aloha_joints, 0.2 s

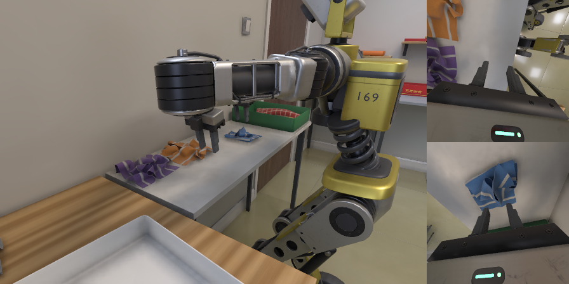R joints 77 37 -83 101 -108 105 -27, 442 -190 95, 0 -27 -96, 100 -1 0, 37. L joints 95 78 -101 135 -86 73 -35, 303 230 123, 0 -24 -97, -100 1 0, 40. Torso joints 335. Base. Camera -150 805 413, 57 -75 -35, -79 -61 1
[1.664, 1.368, -1.768, 2.360, -1.494, 1.279, -0.611, 0.36, 1.341, 0.637, -1.446, 1.755, -1.880, 1.830, -0.478, 0.33, 0.335, 0.000, 0.000, 0.000]

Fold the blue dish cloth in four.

[1.664, 1.369, -1.768, 2.359, -1.494, 1.279, -0.613, 0.36, 1.407, 0.526, -1.581, 1.693, -1.883, 1.872, -0.411, 0.33, 0.335, 0.000, 0.000, 0.000]
